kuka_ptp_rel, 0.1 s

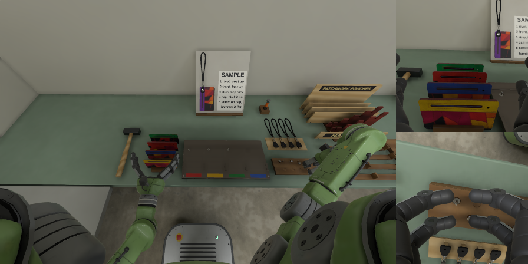R joints 47 -13 70 52 125 142 -23, 371 -505 871, 0 1 -100, -20 98 1, 16, tips 18 -16 131, 18 16 131, -18 16 130, -18 -16 130. L joints -31 -57 11 129 69 36 5, 384 164 972, 100 0 0, 0 -100 0, 126, tips 18 84 140, 18 -83 141, -18 -83 141, -18 83 141. Torso joints 692. Base. Head 0 54. Camera 103 -1 1529, 58 0 -81, 0 -100 0

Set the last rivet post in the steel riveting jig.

R: PTP_REL {A1 0.23, A2 0.68, A3 -1.48, A4 0.16, A5 0.92, A6 -1.25, A7 0.69}
R: GRIP(16.2)
L: PTP_REL {A1 -0.04, A2 0.00, A3 0.01, A4 -0.01, A5 0.01, A6 0.05, A7 -0.03}
